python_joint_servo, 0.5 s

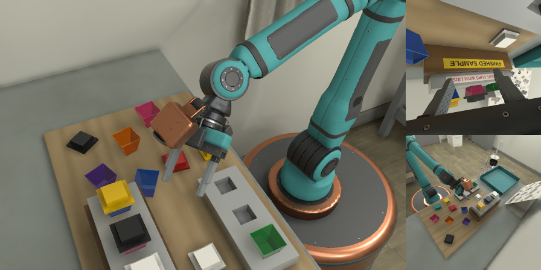R joints -10 -18 123 40 34 -53, 595 181 121, 61 48 -63, -61 79 1, 68. Camera 772 639 755, -30 -63 -71, -91 42 1
arm.servo_j([-0.183, -0.312, 2.145, 0.706, 0.590, -0.921])
arm.gripper.move(0.068)

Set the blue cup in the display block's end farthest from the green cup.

arm.servo_j([0.109, -0.136, 2.048, 0.996, 1.010, -1.587])
